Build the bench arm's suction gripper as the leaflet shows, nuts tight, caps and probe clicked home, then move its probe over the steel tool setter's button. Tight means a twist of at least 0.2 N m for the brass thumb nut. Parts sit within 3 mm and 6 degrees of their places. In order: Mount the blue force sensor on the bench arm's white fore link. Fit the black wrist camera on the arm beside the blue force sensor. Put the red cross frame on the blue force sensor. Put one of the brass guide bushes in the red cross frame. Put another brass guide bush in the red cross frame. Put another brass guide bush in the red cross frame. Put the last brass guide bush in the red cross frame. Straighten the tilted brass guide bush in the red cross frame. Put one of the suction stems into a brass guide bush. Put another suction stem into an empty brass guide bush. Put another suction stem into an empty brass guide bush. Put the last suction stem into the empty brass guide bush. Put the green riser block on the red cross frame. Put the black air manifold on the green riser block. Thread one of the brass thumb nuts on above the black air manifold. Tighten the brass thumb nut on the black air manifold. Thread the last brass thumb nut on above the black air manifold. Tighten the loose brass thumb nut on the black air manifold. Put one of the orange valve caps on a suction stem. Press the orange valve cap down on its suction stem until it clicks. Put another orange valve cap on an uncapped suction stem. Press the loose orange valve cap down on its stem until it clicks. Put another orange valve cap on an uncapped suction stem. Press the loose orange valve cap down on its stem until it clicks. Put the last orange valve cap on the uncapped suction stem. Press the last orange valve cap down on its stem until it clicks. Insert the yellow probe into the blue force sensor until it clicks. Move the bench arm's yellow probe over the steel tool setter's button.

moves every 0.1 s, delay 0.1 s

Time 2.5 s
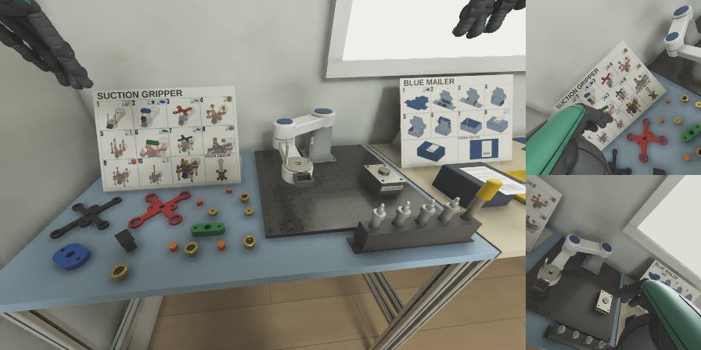C534 R558496305501600500506500600096t515488623i521606624m504606625r487607622l472604602e611500241 L433509313501600500495500400096t515512623i521394624m504394625r487393622l472396602e380514246 E504515

hold
L502493496
L505482491
L509474482
L513471474
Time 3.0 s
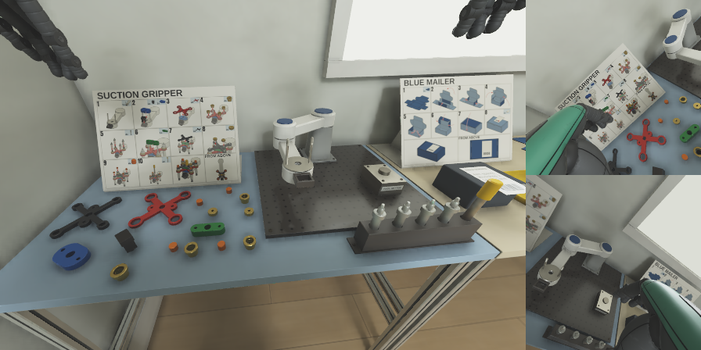C534 R558496305501600500506500600096t515488623i521606624m504606625r487607622l472604602e611500240 L434504311501600500495500400096t515512623i521394624m504394625r487393622l472396602e381512247 E504515

R500499499 L515473471
L515477473
L512486477
L509496483
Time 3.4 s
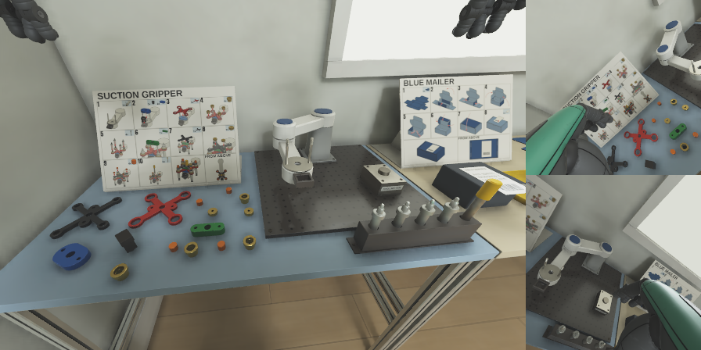C534 R558496305501600500506500600096t515488623i521606624m504606625r487607622l472604602e611500241 L441494298501600501495501400096t515512623i521394624m504394625r487393622l472396602e385505248 E504515

L505501489
hold
hold
hold
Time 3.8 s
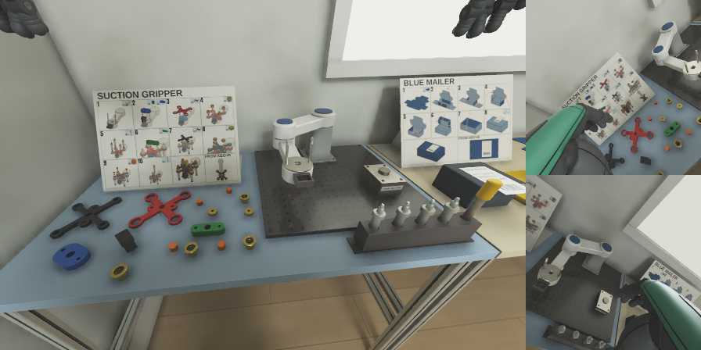C534 R558496305501600500506500600096t515488623i521606624m504606625r487607622l472604602e611500241 L442494295501600500494500400096t515512623i521394624m504394625r487393622l472396602e385505247 E504515

L503496510500504500500e503496502
L506494522500508500500e507494507
L509498534500512500500e509496513
L511506542500515500500e509501517
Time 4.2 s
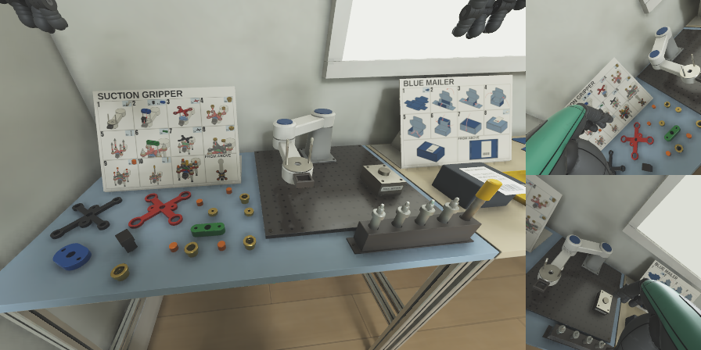C533 R558496305501600500506500600096t515488623i521606624m504606625r487607622l472604602e611500241 L444492304501600500484500401096t515512623i521394624m504394625r487393622l472396602e387504250 E504515

L512510545501516500500e509503518
L511512543501515500500e510504518
L509512537501513500500e509504516
L508513530501511500500e507504513
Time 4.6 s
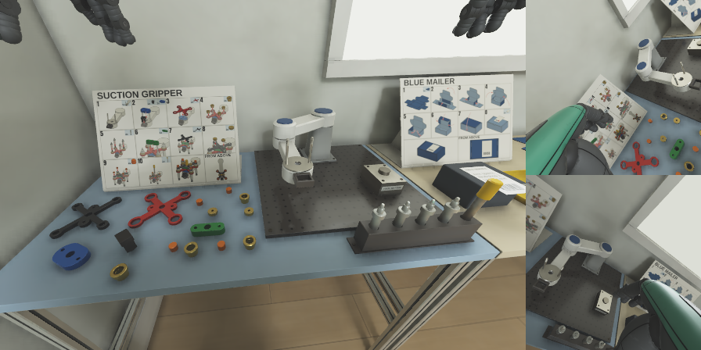C534 R558496305501600500506500600096t515488623i521606624m504606625r487607622l472604602e611500241 L449497321500600500463500407096t515512623i521394624m504394625r487393622l472396602e392504258 E504515

L506513521501508500500
L503513513501505499500
L501508506
hold
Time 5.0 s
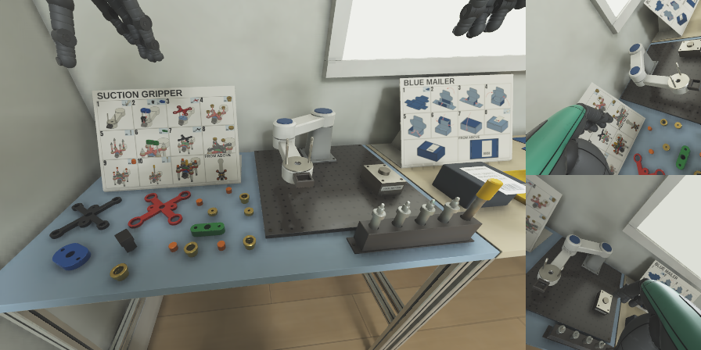C534 R558496305501600500506500600096t515488623i521606624m504606625r487607622l472604602e611500241 L450502328501600501455501411096t515512623i521394624m504394625r487393622l472396602e393506260 E504515

hold
hold
hold
R500499499
R500494498e500500505 L500494499e502501505
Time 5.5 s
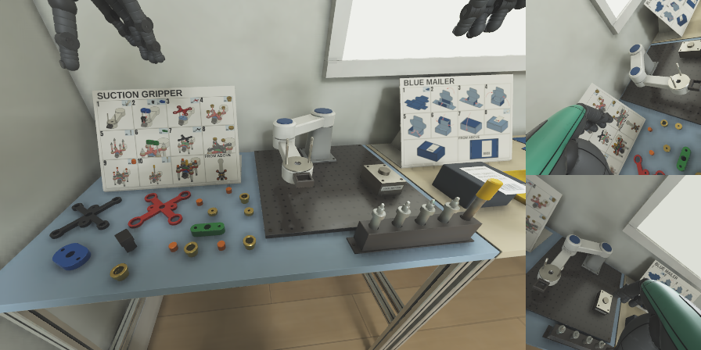C534 R558496305501600500506500600096t515488623i521606624m504606625r487607622l472604602e611500241 L450502328501600501456501410096t515512623i521394624m504394625r487393622l472396602e392507260 E504515

R500486497501500500500e498498510 L500486497e504498508
R499479497e497492511 L500477496501500500500e506492508
R500475497e495486510 L500473497e508487507
R500470498e493482508 L500469498e510482506
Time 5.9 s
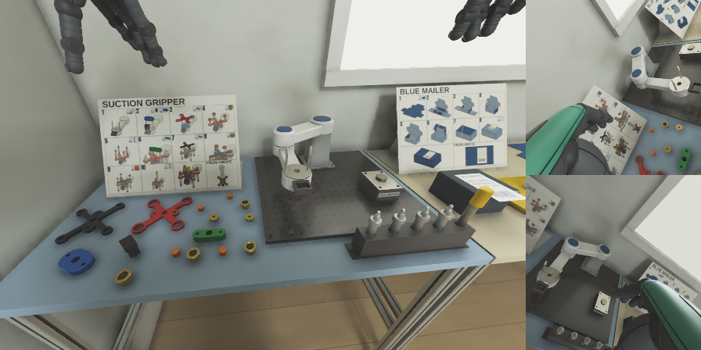C532 R558496307500600501507499600096t515488623i521606624m504606625r487607622l472604602e610504248 L451502331501600502456502410096t515512623i521394624m504394625r487393622l472396602e395511267 E504515

R500475499500500499500e494483506 L500475499e509483504
R500479500e496483503 L500480500e506484501
R500479501e496482501 L500480501e505482500
R499479501e496482501 L500479501e506482499
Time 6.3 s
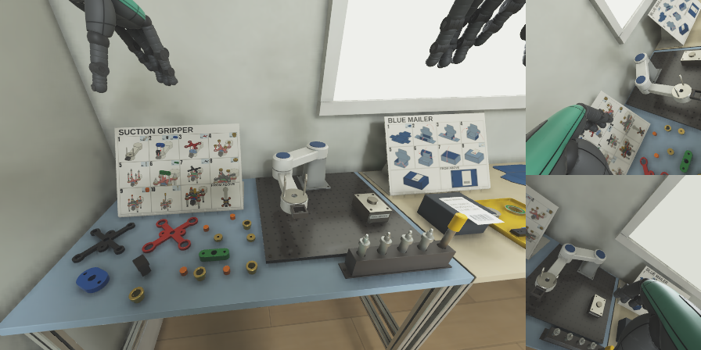C528 R559499313501600501507499600096t515488623i521606624m504606625r487607622l472604602e608510256 L451505337501600501455502410096t515512623i521394624m504394625r487393622l472396602e399517275 E504515

R499478500e495483502 L501478500e507482500
R500479501e495484502 L500479501e507483500
R500482501e495486502 L500482501e506484501
R500485502e496488503 L500485502e506488501
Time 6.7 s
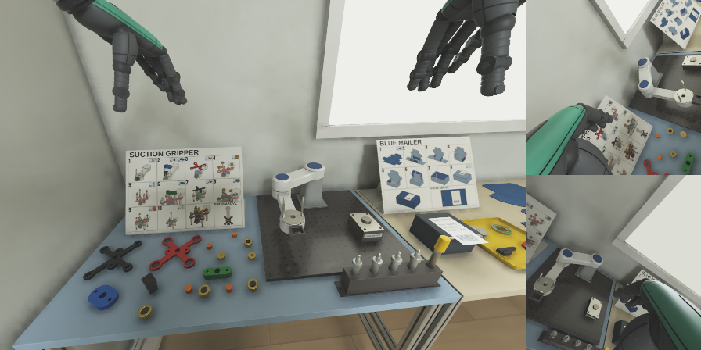C525 R559501319500600501507499600096t515488623i521606624m504606625r487607622l472604602e606515262 L452507343501600501455502411096t515512623i521394624m504394625r487393622l472396602e401522280 E504515

R500486502e496488502 L501486502e507489502
R500489502e498488499 L501489502e507491501
R500496502499500500500e499493499 L500496501499500500500e507499503
Re500498500 L500500501e505502504
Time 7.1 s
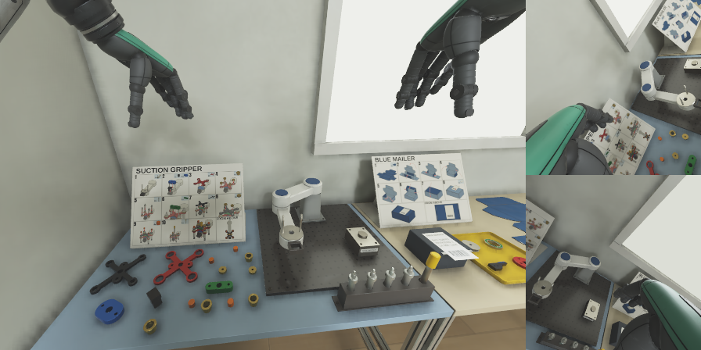C523 R559506325500600501507499600096t515488623i521606624m504606625r487607622l472604602e605520267 L452512349501600501455501411096t515512623i521394624m504394625r487393622l472396602e405528286 E504515

hold
hold
hold
hold
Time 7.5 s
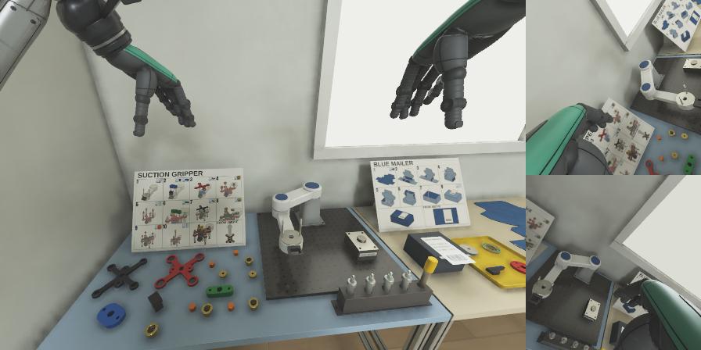C523 R560507326500600500507500600096t515488623i521606624m504606625r487607622l472604602e605521268 L452514349501600500455501411096t515512623i521394624m504394625r487393622l472396602e405530287 E504515

B503495502
B509486506
B516475512
B522465516
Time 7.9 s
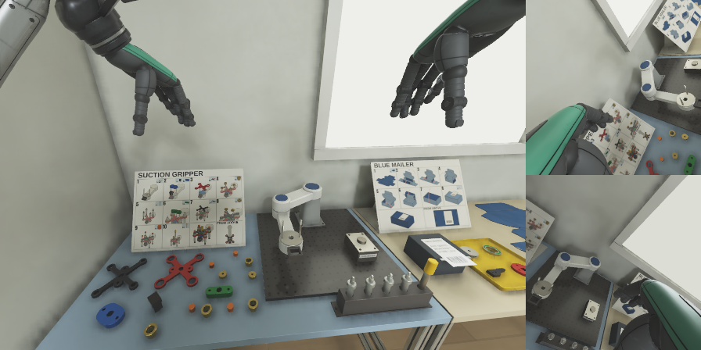C522 R559507326501600500507500600096t515488623i521606624m504606625r487607622l472604602e608521270 L452513349501600501455501411096t515512623i521394624m504394625r487393622l472396602e408530288 E504515

B528456520
L504499501500500501500 B532450523
B534446525
B535446525
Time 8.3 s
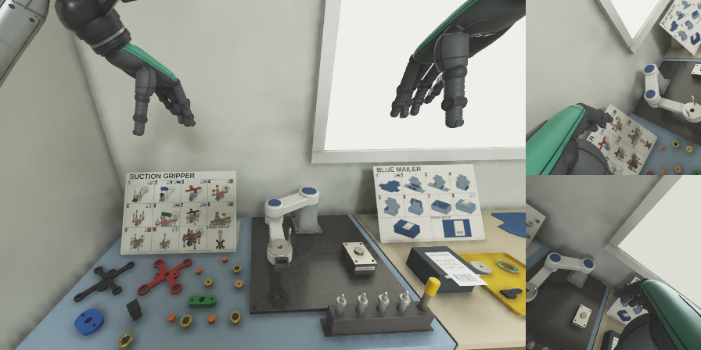C522 R560507326500600500507500600096t515488623i521606624m504606625r487607622l472604602e608521271 L452513349500600501455501411096t515512623i521394624m504394625r487393622l472396602e408529288 E504515

B533449524
B530455521
B524462518
B518471513
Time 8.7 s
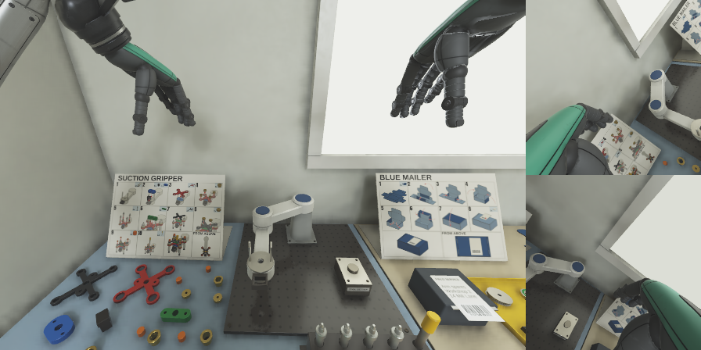C523 R560507326500600500507500600096t515488623i521606624m504606625r487607622l472604602e606521269 L452513349500600500455500411096t515512623i521394624m504394625r487393622l472396602e406529287 E504515

B511483508
hold
L495499498
hold
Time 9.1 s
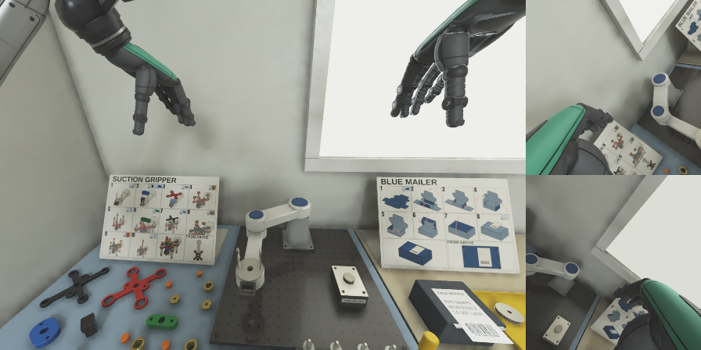C523 R560507325500600500507500600096t515488623i521606624m504606625r487607622l472604602e605521267 L452513349500600500455500411096t515512623i521394624m504394625r487393622l472396602e405529287 E504515

hold
hold
hold
hold
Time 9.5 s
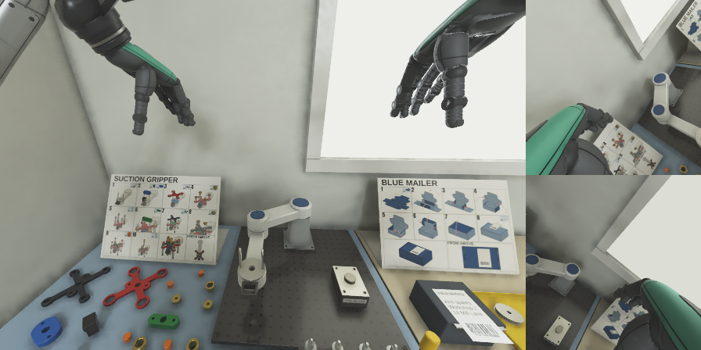C523 R560507326500600500507500600096t515488623i521606624m504606625r487607622l472604602e605521268 L452513349500600501455501411096t515512623i521394624m504394625r487393622l472396602e405529287 E504515

hold
hold
hold
E500501
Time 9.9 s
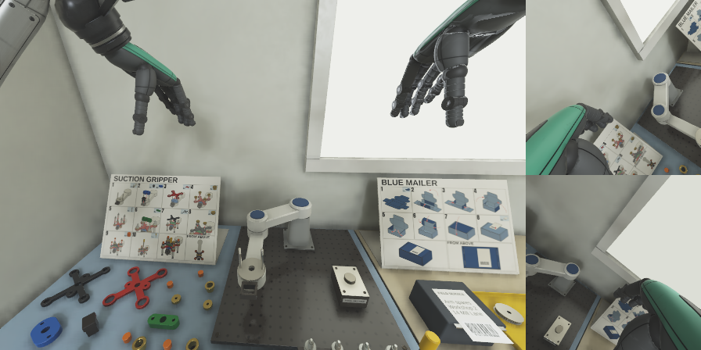C522 R560507326500600500507500600096t515488623i521606624m504606625r487607622l472604602e606521268 L452513349500600501455501411096t515512623i521394624m504394625r487393622l472396602e406529287 E504515

E504515
E511542
E519574
E524597
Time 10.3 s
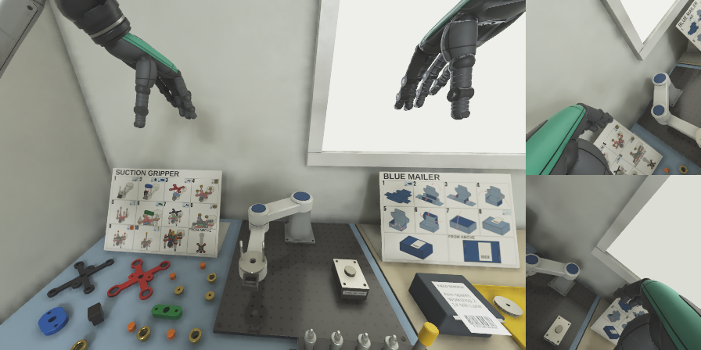C528 R562505324500600500509500600096t515488623i521606624m504606625r487607622l472604602e606519266 L455511351500600501453501412096t515512623i521394624m504394625r487393622l472396602e407527289 E505520

E525601
E520582
hold
hold
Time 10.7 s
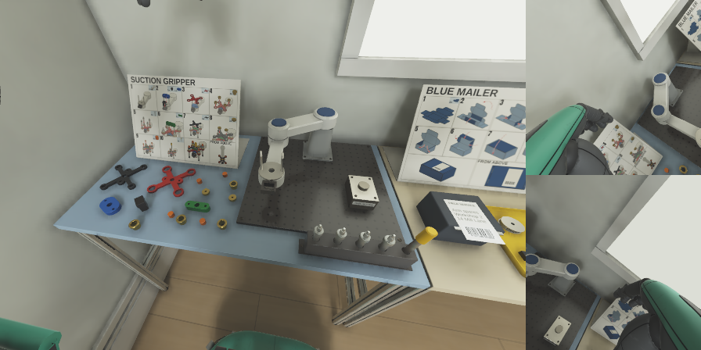C550 R571497322500600500518500598096t515488623i521606624m504606625r487607622l472604602e610511259 L467503358500600501445501416096t515512623i521394624m504394625r487393622l472396602e413519301 E510542

hold
hold
hold
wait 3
Li499500500m500513500r500505501
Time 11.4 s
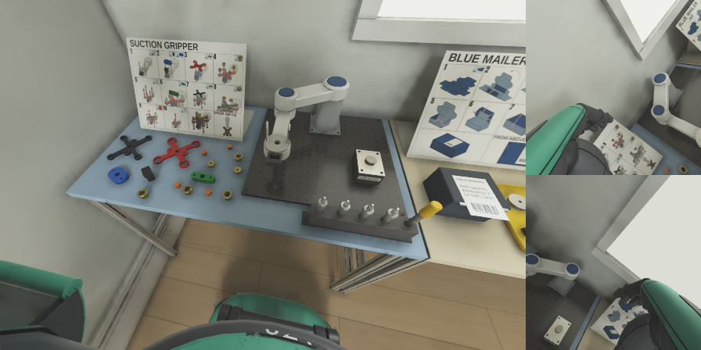C553 R572496321500600500519500598096t515488623i521606624m504606625r487607622l472604602e610510258 L468502359500600501444501417096t515512623i521394624m504394625r487393622l472396602e414518303 E511545

Li496500500m500539491r500528499l501515506
Li495500500m501556468r501560477l505546502
Li495500500m502546454r502559452l507563478
Lm502523460r504534448l506547454
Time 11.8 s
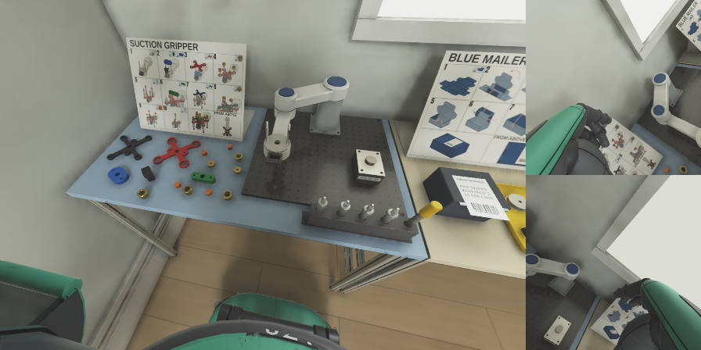C553 R572496321500600500519500598096t515488623i521606624m504606625r487607622l472604602e610510258 L468502359500600501444501417074t515512623i516395624m505450596r488452600l475442604e414518303 E511545

Lm501506479r502508467l504519457
Ll500500479
Ll500498495
Lt500499500i500504501m500500499r500500499l501500497
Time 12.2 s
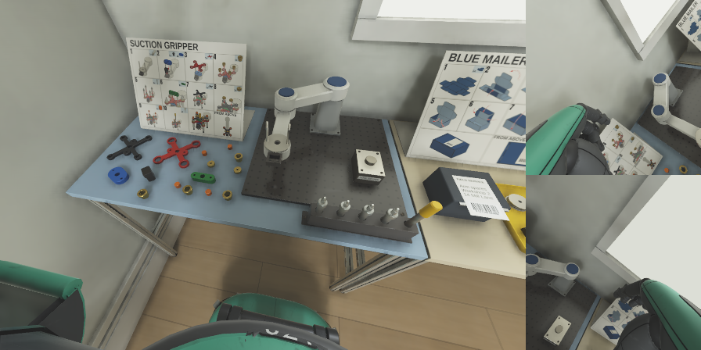C553 R572496321500600500519500598096t515488623i521606624m504606625r487607622l472604602e610510258 L468502359500600501444501417072t515512623i515395624m506456575r490460567l478461562e414518303 E511545

L492499498t500494502i500512502
L480499496501501501500t500488501i500515501e486500493
L466505494502501503500t500485501i500507501e471502484
L456514492503501503500i500504500
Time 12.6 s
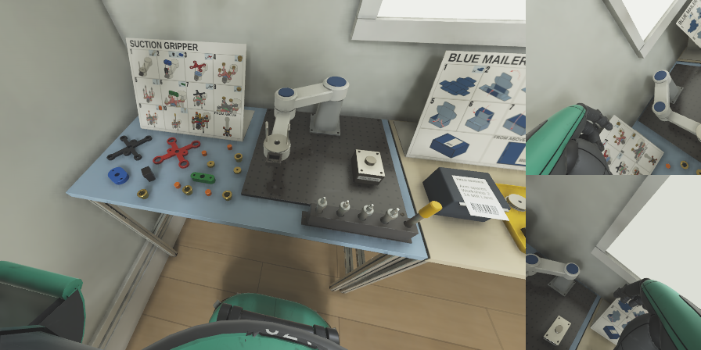C553 R572496321500600500519500598096t515488623i521606624m504606625r487607622l472604602e610510258 L461503357498600502443501418053t515501625i515409625m506456574r490460566l479461559e408518299 E511545

L451521491502502503500t500495501i501509501r500500499
L451522491502502503500t500503500i500499500r500499500
L452524491502502504500t500498500i500501500
L452524491502502504500t500483499i500512499m500500498r500500498l500499499
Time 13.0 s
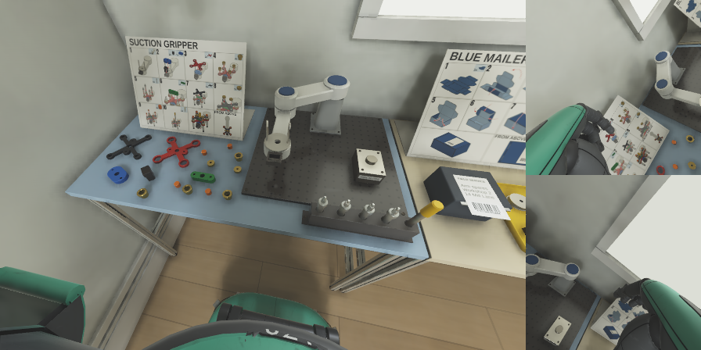C553 R572495321500600500519500598096t515488623i521606624m504606625r487607622l472604602e610509258 L440512354494600506441502419049t515498625i515410626m506456574r490459566l479461559e393525288 E511545

L452523491502502503500t501467496i502530497m500500497r500500497l500500497
L451524491502501503500t500503499i500497499m500501500r500501500l500500499e470505458
L452526491502501503500m500500502r500500502l500500501e474505455
L454528492502501503500m500500502l500500502
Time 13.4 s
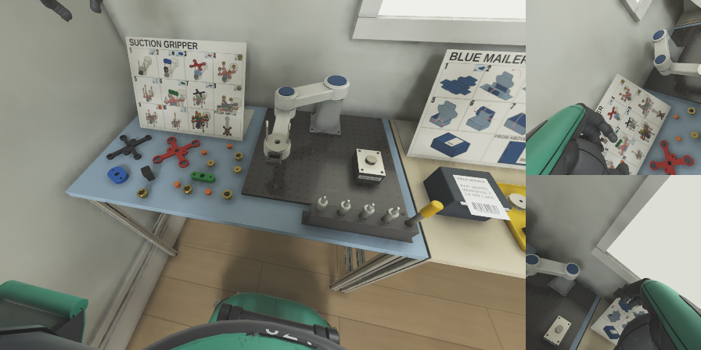C553 R572496321500600500519500598096t515488623i521606624m504606625r487607622l472604602e610510258 L419523350489599510440502420036t515488624i515417625m506457573r490460565l479461558e380530272 E511545

L457532492502502503500
L459535492502502503500
L462539493502501503500
L465542494502501503500e494487460
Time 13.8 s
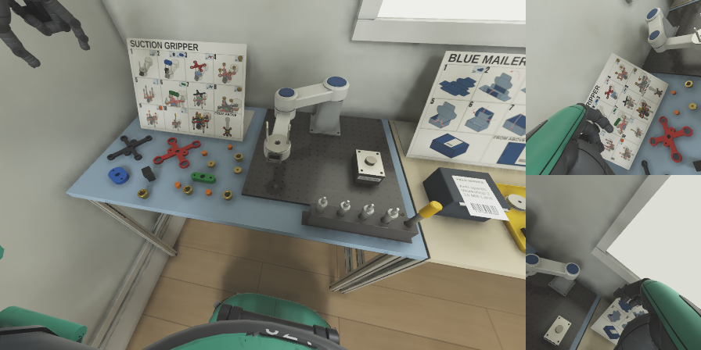C553 R572496321500600500519500598096t515488623i521606624m504606625r487607622l472604602e610510258 L402538348485598513438501422047t515496624i515411625m506456574r490460566l479461559e374526251 E511545

L469545494502501502500e497491467
L473547495
L476549495501500501500
L479550496501501502500
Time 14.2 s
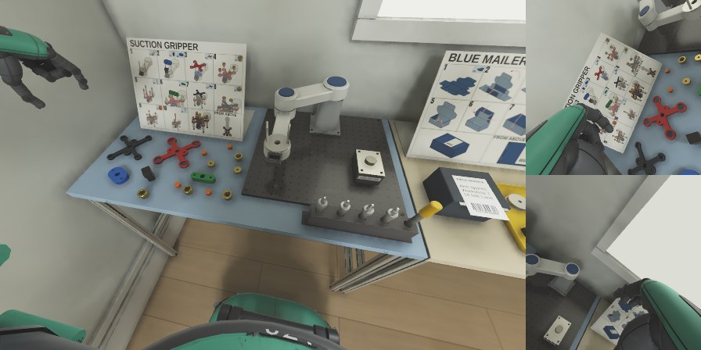C553 R572496321500600500519500598096t515488623i521606624m504606625r487607622l472604602e610510258 L390558346482597515437501422047t515496624i515411625m506456574r490460566l479461559e373522239 E511545

L482551496
L485553497501500501500
L488553498501500501500
L491554498
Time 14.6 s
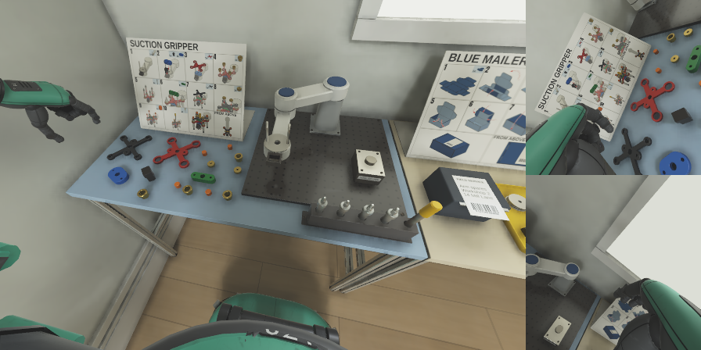C553 R572496321500600500519500598096t515488623i521606624m504606625r487607622l472604602e610510258 L383580344481597517437501423047t515496624i515411625m506456574r490460566l479461559e373522237 E511545

L493553498
L495552498501500501500
L496547499
L498541499
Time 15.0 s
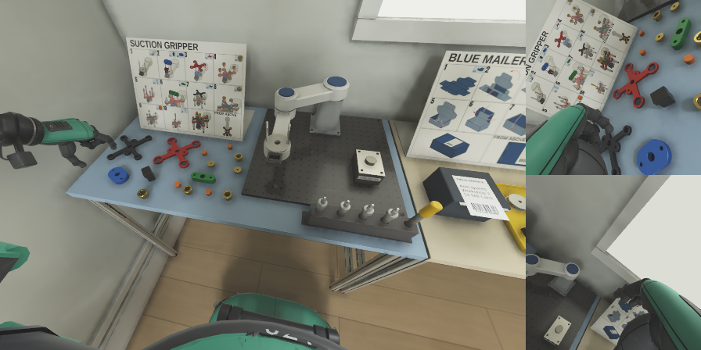C553 R572496321500600500519500598096t515488623i521606624m504606625r487607622l472604602e610510258 L380602344480596517436501423047t515496624i515411625m506456574r490460566l479461559e372525241 E511545

L499533500
L500526500
L500516500
hold
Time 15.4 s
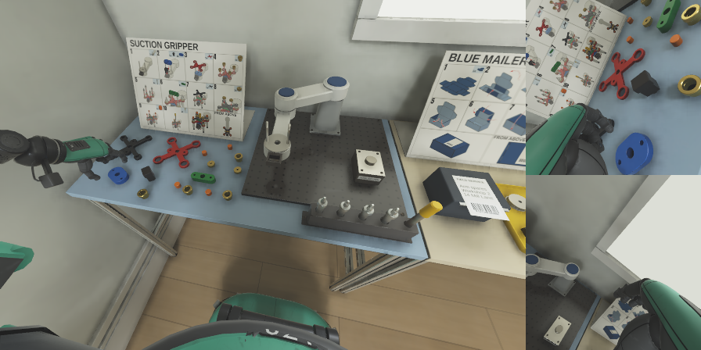C553 R572496321500600500519500598096t515488623i521606624m504606625r487607622l472604602e610510258 L380613344480596517436500423047t515496624i515411625m506456574r490460566l479461559e372527244 E511545

hold
hold
hold
L500505500t500497500i500503500
L500510501500501500500t500493500i500507500
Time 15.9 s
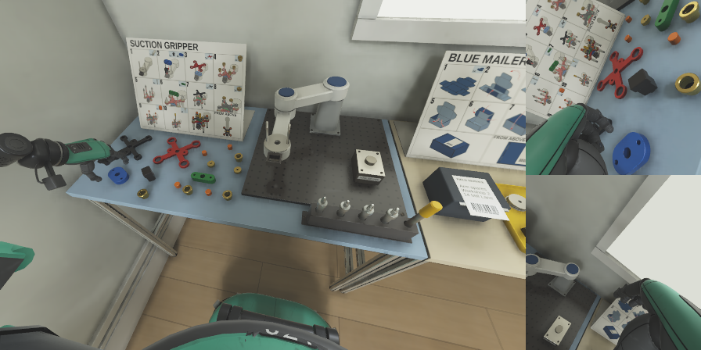C553 R572496321500600500519500598096t515488623i521606624m504606625r487607622l472604602e610510258 L380614344480596518436501423046t515495624i515412625m506456574r490460566l479461559e372528245 E511545

L500513501
L500512501t500494500i500506500
L500509500t500495500i500506500
L500506499
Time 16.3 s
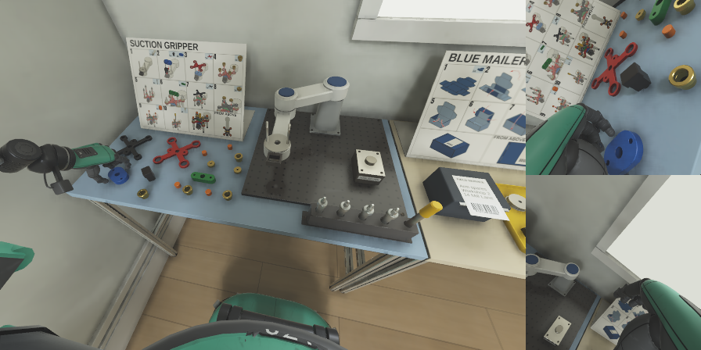C553 R572496321500600500519500598096t515488623i521606624m504606625r487607622l472604602e610510258 L380619344480596518436501423035t515488624i515420625m506456574r490460566l479461559e373529247 E511545

Lt500496500i500505500
Li500505500
Lt500496500
Lt500496500i500504500
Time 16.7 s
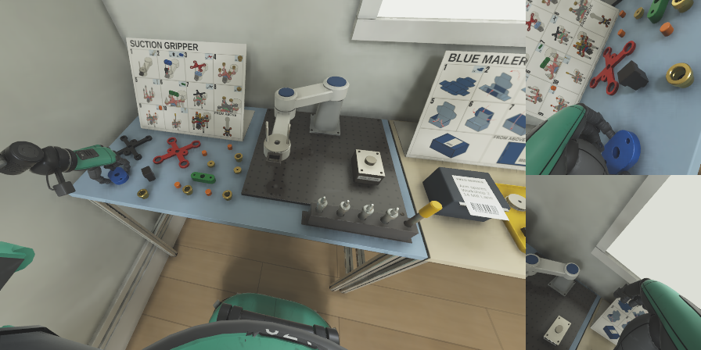C553 R572496321500600500519500598096t515488623i521606624m504606625r487607622l472604602e610510258 L380620344480596518436501423029t515485624i515425625m506456574r490460566l479461559e373530248 E511545

Lt500496500i500504500
Lt500498500i500502500
Lt501491499i501508499m500500498r500500498l500500499
Lt502485498i502514497m500500497r500500497l501500497
L500499500t502483497i502516496m500500497
L501490500t502482497i502517496m500500497r500500497l501499497
L503479501m500500497r500500497l501500498
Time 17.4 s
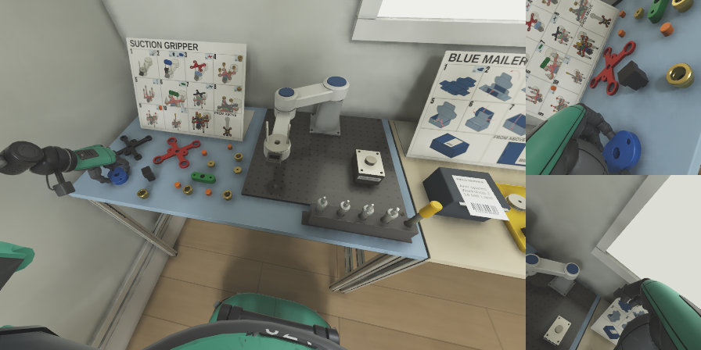C553 R572496321500600500519500598096t515488623i521606624m504606625r487607622l472604602e610510258 L380620344480596518436501423026t515483624i515427625m506456571r490460564l479461557e373530248 E511545

L512468500500498500500t501482497m500500497l500500498
L524463500500497500500m500500497r500500497l500500498
L537466500500496500500e500491491
L546472500500495499500m500500497r500500497l500499498
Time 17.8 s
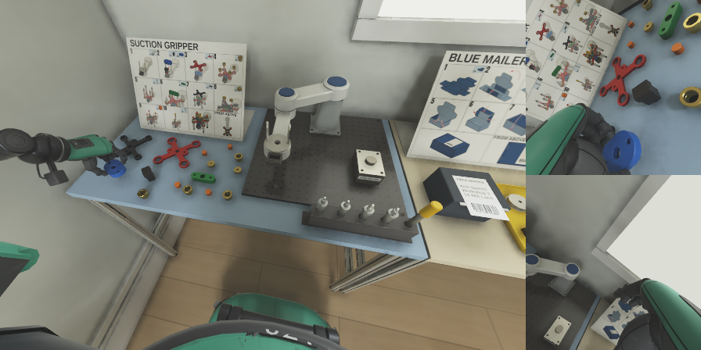C553 R572496321500600500519500598096t515488623i521606624m504606625r487607622l472604602e610510258 L387606344479596517438501422026t515483624i515427625m506456567r490460560l479460554e373525243 E511545

L552476501500494499500
L553479500499494499500m500500497r500499498l500499498
L553479501499494499500
L553479501500494500500
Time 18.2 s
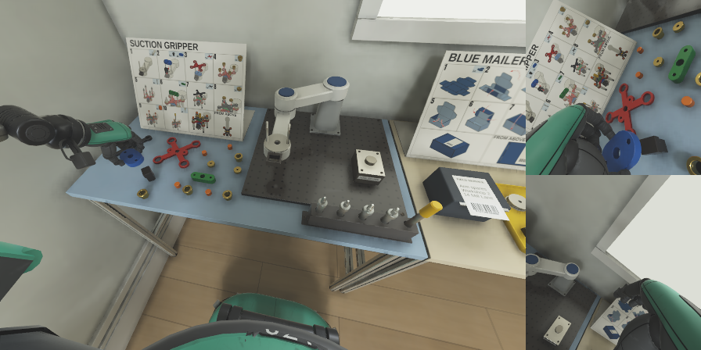C553 R572496321500600500519500598096t515488623i521606624m504606625r487607622l472604602e610510258 L409597344479597515444501417026t515482624i515427625m506456564r491459558l479459552e373525245 E511545

L553479500500494500500m500499499r499499499l500499499
L553480500500494500500
L552480500500494500500
L553480501500494499500r500498499
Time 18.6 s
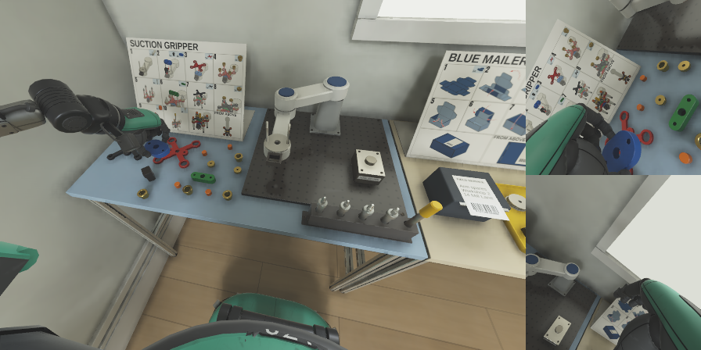C553 R572496321500600500519500598096t515488623i521606624m504606625r487607622l472604602e610510258 L431588345477596513452501412026t515482624i515427625m506455563r490458557l478458551e374531257 E511545

L553480501500494500500
L553480500500494500500e522520548
L553479500500494500500e528517550
L552479500500494500500e536516551
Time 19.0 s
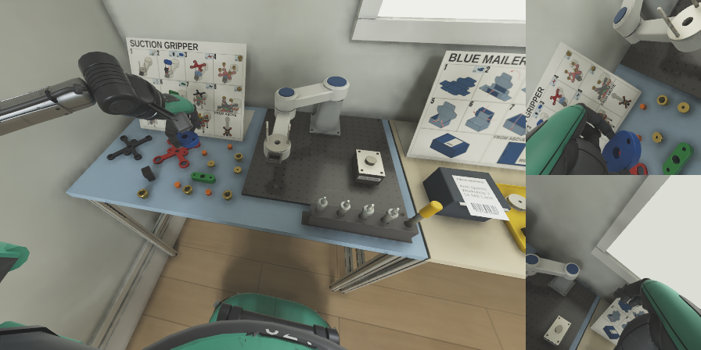C553 R572496321500600500519500598096t515488623i521606624m504606625r487607622l472604602e610510258 L451581345477597511459501409026t515482624i515427625m506455563r490457556l478458551e380538271 E511545

L553480500500494501500e540513550
L553480500500494501500e546507548
L553480500500494501500e550502544
L552480500500494500500
